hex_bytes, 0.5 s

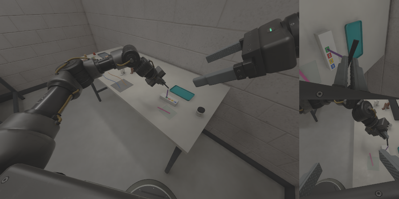R 143 117 235, -61 64 47, 54 -10 83, 110. L 87 373 543, 57 71 40, 69 -68 23, 7. Camera 541, 0 70 72, 100 0 0

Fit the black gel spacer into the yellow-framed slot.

8008008008008008000006938988B7799905C71FFF
